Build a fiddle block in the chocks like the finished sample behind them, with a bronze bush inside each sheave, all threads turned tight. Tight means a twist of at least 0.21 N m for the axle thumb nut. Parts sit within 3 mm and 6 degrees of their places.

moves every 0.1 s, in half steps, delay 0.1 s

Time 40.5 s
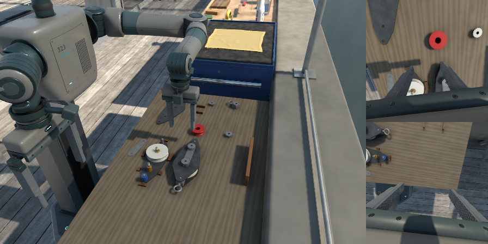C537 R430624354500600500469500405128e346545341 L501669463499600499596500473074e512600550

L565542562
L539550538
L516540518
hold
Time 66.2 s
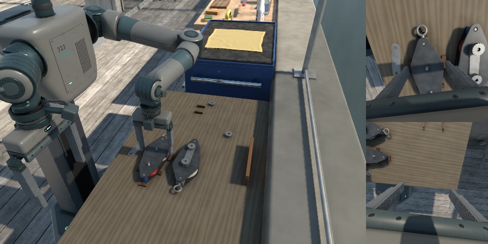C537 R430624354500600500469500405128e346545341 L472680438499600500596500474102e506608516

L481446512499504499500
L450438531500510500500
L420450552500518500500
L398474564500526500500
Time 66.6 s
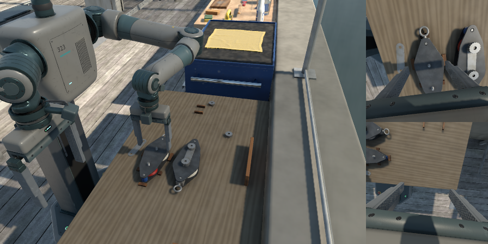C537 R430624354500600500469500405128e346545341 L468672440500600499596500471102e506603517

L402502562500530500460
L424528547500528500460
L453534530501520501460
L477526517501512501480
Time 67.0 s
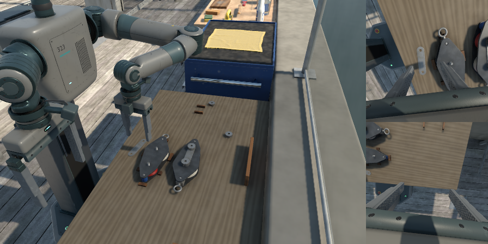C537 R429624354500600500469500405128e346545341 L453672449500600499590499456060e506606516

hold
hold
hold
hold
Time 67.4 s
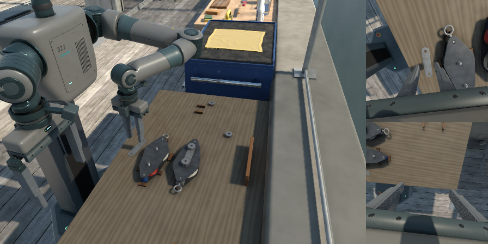C537 R429624354500600500469500405128e346545341 L451675451500600500588500453042e506607516

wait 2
L497504494
L492510488
L488516481e490506475
L488520481
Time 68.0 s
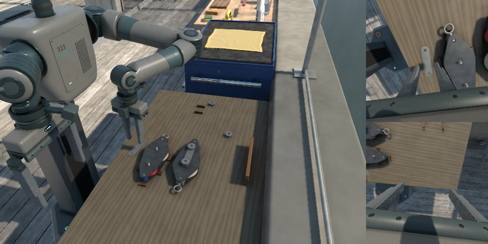C537 R430624354500600500469500405128e346545341 L450676449500600500588500453042e505608514

L491534486
L497548494
L497550500500500500500
L499542501
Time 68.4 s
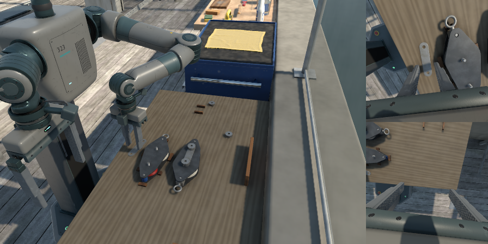C537 R429624354500600500469500405128e346545341 L449683447500600500588500453042e504612512

L497524503
hold
hold
L499500501500500500460
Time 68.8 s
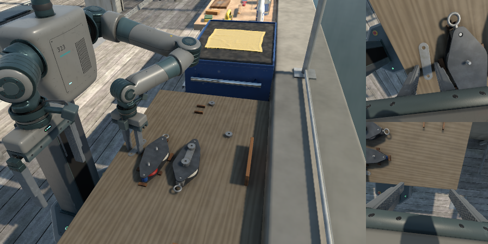C537 R429624354500600500469500405128e346545341 L449686447500600500588500453041e503614512

L500500503500500500460
L500500503500500500460
hold
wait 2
L499482501
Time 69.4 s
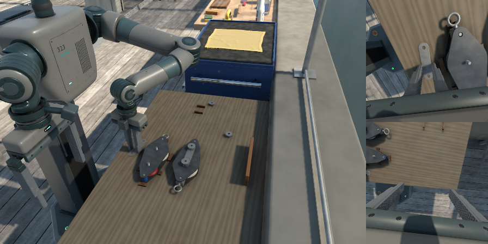C537 R429624354500600500469500405128e346545341 L449686447500600500588500453025e503614512

L500458500
L511428488500496500500
L524412473500490500500
L543422450500484500500
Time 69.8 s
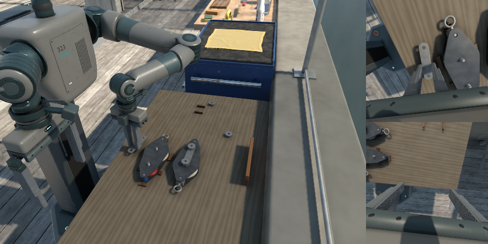C537 R430624354500600500469500405128e346545341 L451677445500600500589500454025e504608511

L560446428500480500500
L573472415500476500500
L577492413499476499500
L563508428499478499500
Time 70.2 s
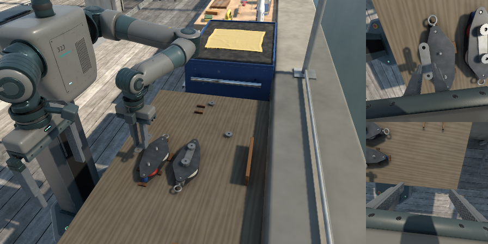C537 R430624354500600500469500405128e346545341 L462671432499600501594501466025e503603506

L546518450497484497500
L524518473499490499500
hold
L504502498499498499500
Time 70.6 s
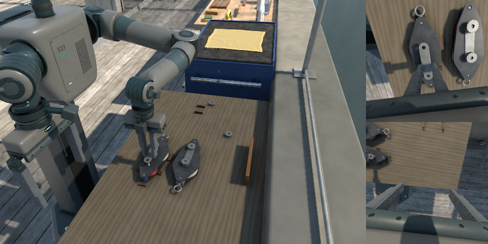C537 R430624354500600500469500405128e346545341 L468674425500600501596501473025e501604503

L499500501
hold
hold
L497502503
L497506503
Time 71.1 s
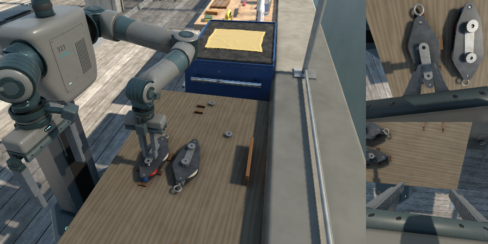C537 R429624354500600500469500405128e346545341 L468674425500600500596500474025e501604503

L497512503
L499516501
L499520501
L499520501
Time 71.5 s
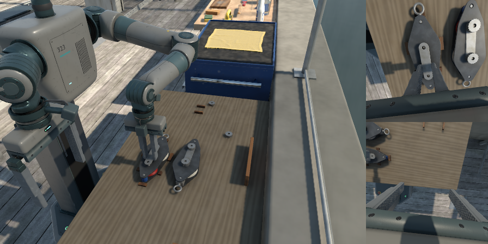C537 R430624354500600500469500405128e346545341 L468676425500600500596500474025e501606503

L499514501
hold
hold
L500502503500502500511
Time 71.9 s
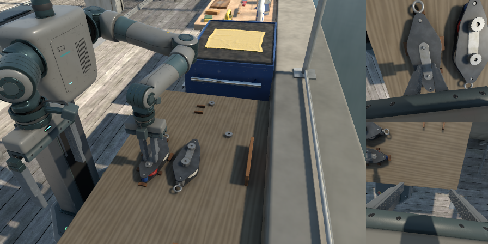C537 R429624354500600500469500405128e346545341 L468679425500600500596500474025e501607503

hold
hold
L497500503500500500500
L499496504
L499476504
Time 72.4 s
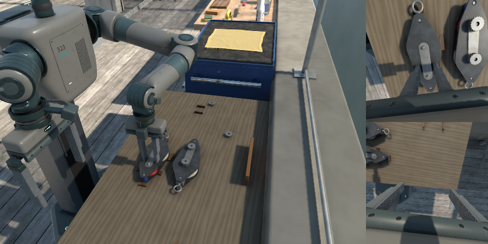C537 R429624354500600500469500405128e346545341 L468679425500600500596500473036e501607503

L505454507500498500500
L519446512500484500500
L538454524500470500509
L567470539500458500500
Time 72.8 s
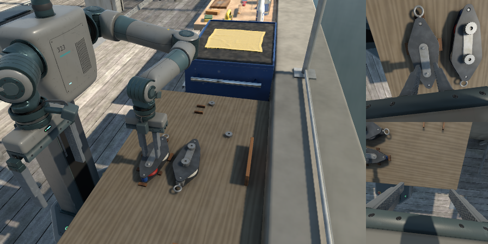C537 R429624354500600500469500405128e346545341 L471672426500600500598500480037e502603505

L593480552500456500500
L610490563500454500500
L615496567500454500500
L616498568500454500500
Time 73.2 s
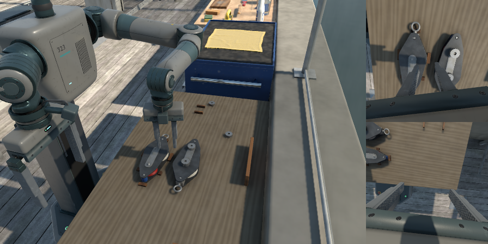C537 R430624354500600500469500405128e346545341 L488669435500600500600500506045e507602518

L618498567500454500500
L618498567501454499500
L618498567500454497500
L616498568500454497500
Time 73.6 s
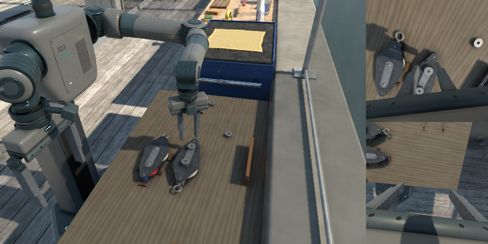C537 R430624354500600500469500405128e346545341 L508669446500600500594500533045e510601531

L616498568499454499500
L616498568500454500500
L616502566500452500500
L613512563501452499500
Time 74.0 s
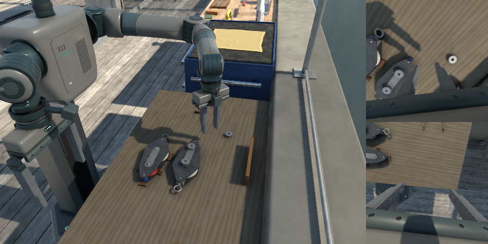C537 R430624354500600500469500405128e346545341 L528669457499600500582501557045e511601541

L605524560500454497500
L577540546500454497500
L545550531500456497500
L518540513501470499500
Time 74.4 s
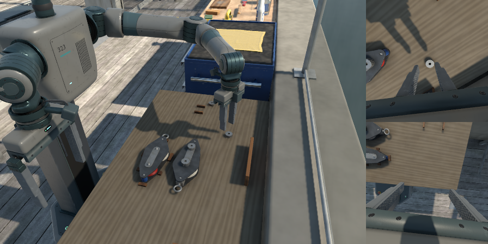C537 R430624354500600500469500405128e346545341 L542675465500600500564500577045e511604544

L506522505501484499500
hold
hold
hold
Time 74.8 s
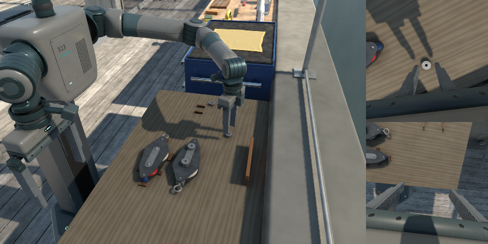C537 R429624354500600500469500405128e346545341 L543678465500600501558499581045e511605544

L497518500497500500500
L497536497
L496544499
L497538500
L499522501
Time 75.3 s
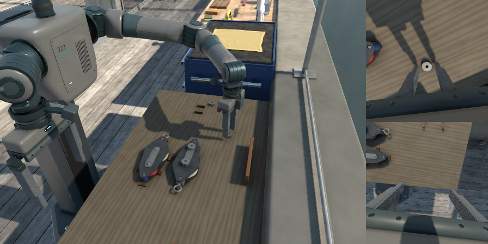C537 R430624354500600500469500405128e346545341 L543684464500600500558500582045e511609543

L499510501
hold
L497500503500500500460
L497498503500500500460
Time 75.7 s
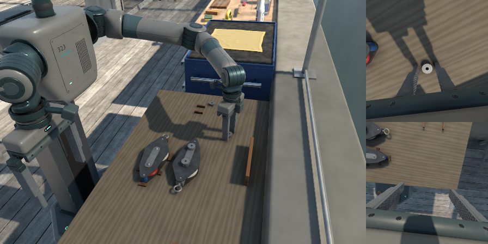C537 R430624354500600500469500405128e346545341 L543686464500600500558500581045e510610543

L497498503500500500460
L499498501500500500490
L500498503499500499490
L500498503499500499490
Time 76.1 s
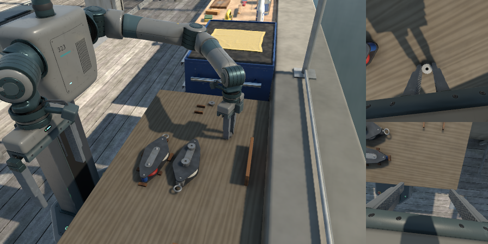C537 R430624354500600500469500405128e346545341 L543686464500600500558500581028e510610543

hold
hold
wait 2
L497476503
L494454500500498500500
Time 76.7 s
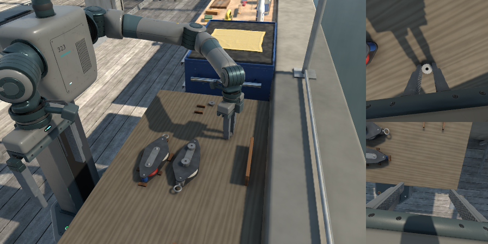C537 R430624354500600500469500405128e346545341 L543686464500600499558500581028e511610544

L478424494500486500500
L454412485500472500500
L424424474501462501500
L399450465500458503500
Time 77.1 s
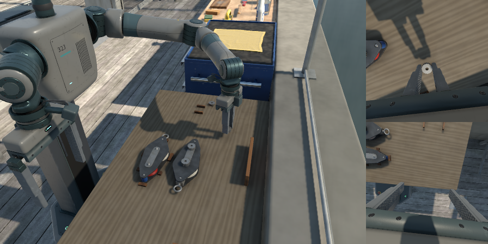C537 R430624354500600500469500405128e346545341 L539675463501600499550500587028e511603544

L383476459500456503500
L376490457499456501500
L376496457500454500500
L373498458499454501500e495508455
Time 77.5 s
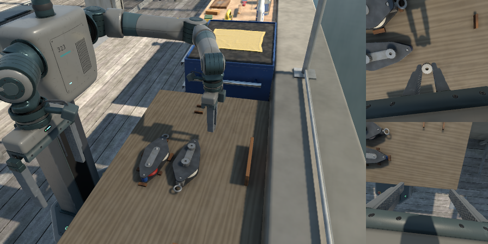C537 R430624354500600500469500405128e346545341 L520670456501600499526501596028e511604541

L375498456500454503500
L375498456500456503500
L375498456500456503500
L375498456500456500500
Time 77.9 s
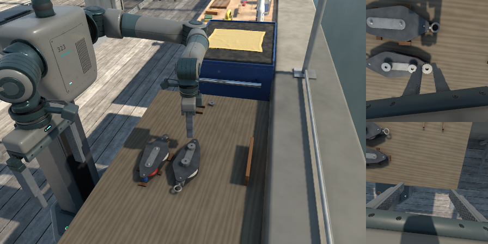C537 R429624354500600500469500405128e346545341 L499670448500600499500501600028e510605531

L376498457500454500500
L381502459500454500500
L402512468499454501500
L428522478499458501500
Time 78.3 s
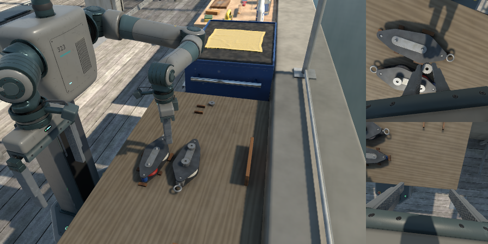C537 R429624354500600500469500405128e346545341 L479670440501600500474501597028e507608519

L458520489499470501500
hold
hold
hold
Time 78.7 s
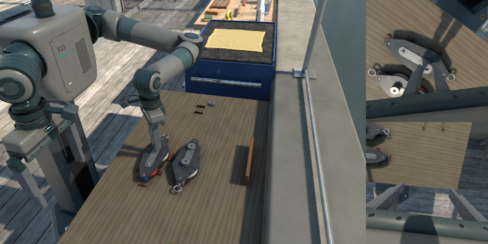C537 R430624354500600500469500405128e346545341 L472674438500600499459501591028e505611517

hold
L501502501501500501500
L501506501
L501510501
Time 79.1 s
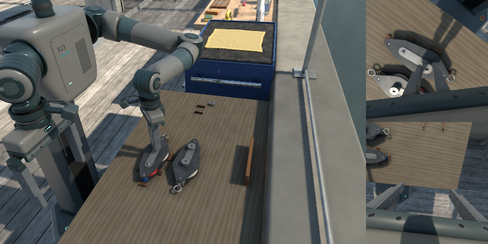C537 R429624354500600500469500405128e346545341 L472674438500600500459500591028e505611516

L500512503
L500510503
L499508504500506500500
L499506501500542500500
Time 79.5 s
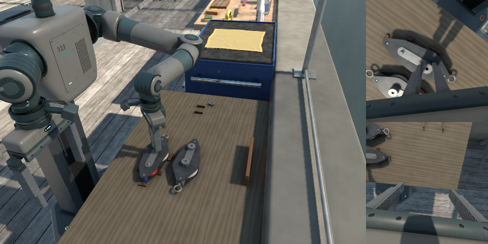C537 R429624354500600500469500405128e346545341 L472676438500600500459500591028e505613516

L499502501500584500500
L499502501500616500500
L499502501500630500500
L499502501500634500500
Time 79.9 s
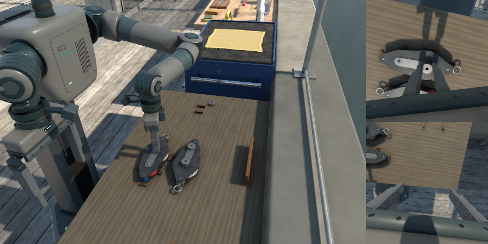C537 R429624354500600500469500405128e346545341 L472676438500600500514500599028e505610516

L499502501500634500500
L499502501500634500500
L499502501500636500500
L499502501500636500500
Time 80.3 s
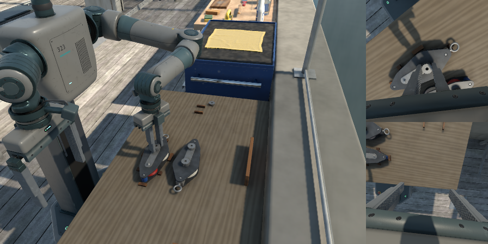C537 R429624354500600500469500405128e346545341 L472676438500600500579500561028e506607516

L499502501500636500500
L499502501500634500500
L499502501499634501500
L499502501499634501500
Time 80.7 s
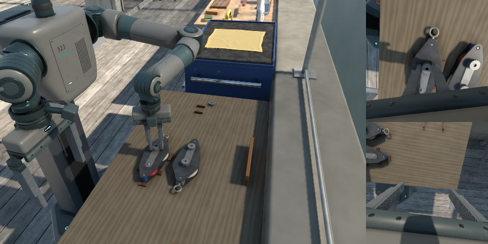C537 R429624354500600500469500405128e346545341 L472676438500600500599500489028e506604516

L499502501500636500500e500484494
L499502501500636500500
L499502501500636500500
L499502501500634500500
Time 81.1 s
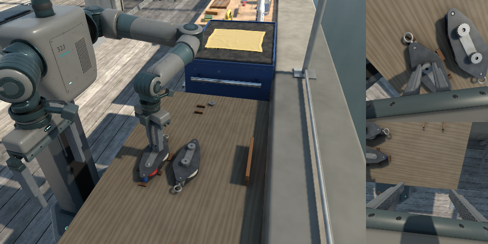C537 R429624354500600500469500405128e346545341 L472676438500600500563500422028e506601515

L499502501500634500500
L499502501500634500500
L499502501500636500500
L499502501501636501500
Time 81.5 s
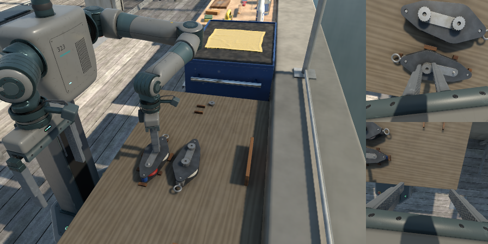C537 R429624354500600500469500405128e346545341 L472676438500600500491500400028e506599515

L499502501501634501500
L499502501500634500500
L499502501500634500500
L499502501500636500500
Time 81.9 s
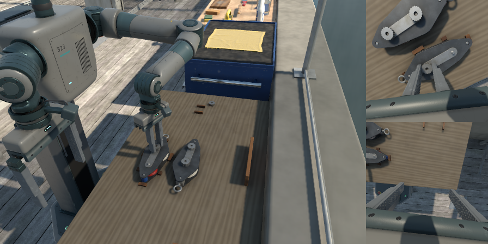C537 R429624354500600500469500405128e346545341 L472676438500600500424500435028e506597515

L499502501500636500500
L499502501500636500500
L499502501500628500500
L499502501500592500500
